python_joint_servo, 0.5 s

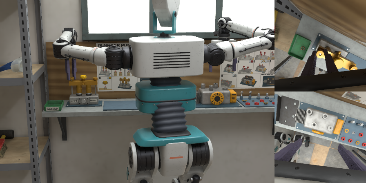R joints 13 100 8 122 -70 102 -147, 311 -402 221, 0 0 -100, 0 -100 0, 128. L joints 95 53 -85 65 -91 100 -140, 545 433 163, 0 0 -100, 46 -89 0, 27. Torso joints 326. Base. Camera -1679 457 631, 95 -18 -25, -19 -98 -1
right.servo_j([0.225, 1.752, 0.133, 2.122, -1.225, 1.777, -2.563])
right.gripper.move(0.128)
left.servo_j([1.662, 0.921, -1.478, 1.129, -1.588, 1.747, -2.450])
left.gripper.move(0.027)
torso.move(0.326)
base.move(0.000, 0.000, 0.000)

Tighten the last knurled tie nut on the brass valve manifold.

right.servo_j([0.224, 1.753, 0.134, 2.122, -1.225, 1.776, -2.563])
left.servo_j([1.688, 0.922, -1.525, 1.128, -1.562, 1.730, -2.479])
left.gripper.move(0.042)
